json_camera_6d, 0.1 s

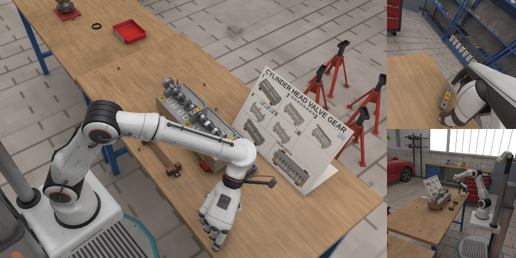R 100 341 1195, 0 65 76, -47 67 -57, 64, tips 21 8 176, 22 125 178, 9 62 105, -14 57 94, -30 55 85. Base. Camera 1178, 0 -65 -76
{"arm": {"position": [0.100, 0.341, 1.195], "rotation": [0.881, 0.358, -0.308, -0.473, 0.668, -0.575], "gripper": 0.064, "thumb": [0.021, 0.008, 0.176], "index": [0.022, 0.125, 0.178], "middle": [0.009, 0.062, 0.105], "ring": [-0.014, 0.057, 0.094], "little": [-0.030, 0.055, 0.085]}, "base": [0.000, 0.000, 0.000]}

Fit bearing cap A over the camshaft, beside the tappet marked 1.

{"arm": {"position": [0.100, 0.350, 1.203], "rotation": [0.881, 0.359, -0.307, -0.472, 0.668, -0.575], "gripper": 0.048, "thumb": [0.021, 0.021, 0.176], "index": [0.022, 0.113, 0.178], "middle": [0.009, 0.062, 0.105], "ring": [-0.014, 0.057, 0.094], "little": [-0.030, 0.055, 0.085]}, "base": [0.000, 0.000, 0.000]}
